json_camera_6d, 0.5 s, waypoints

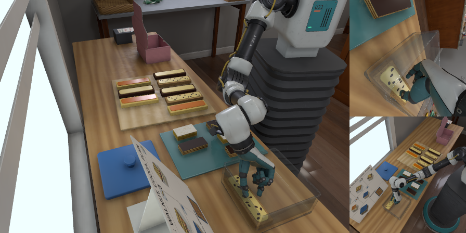R 224 217 720, -6 100 -4, 89 8 45, 21, tips 15 22 125, 15 73 126, 6 43 71, -10 41 63, -22 40 57. Base. Camera 647, -1 -80 -60
{"arm": {"position": [0.224, 0.217, 0.720], "rotation": [-0.456, 0.010, 0.890, 0.888, 0.075, 0.454], "gripper": 0.021, "thumb": [0.015, 0.022, 0.125], "index": [0.015, 0.073, 0.126], "middle": [0.006, 0.043, 0.071], "ring": [-0.010, 0.041, 0.063], "little": [-0.022, 0.040, 0.057]}, "base": [0.000, 0.000, 0.000]}

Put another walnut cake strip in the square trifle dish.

{"arm": {"position": [0.257, 0.142, 0.672], "rotation": [-0.238, -0.014, 0.971, 0.968, -0.090, 0.236], "gripper": 0.044, "thumb": [0.015, 0.007, 0.125], "index": [0.015, 0.088, 0.126], "middle": [0.006, 0.043, 0.073], "ring": [-0.010, 0.040, 0.066], "little": [-0.021, 0.040, 0.058]}, "base": [0.000, 0.000, 0.001]}
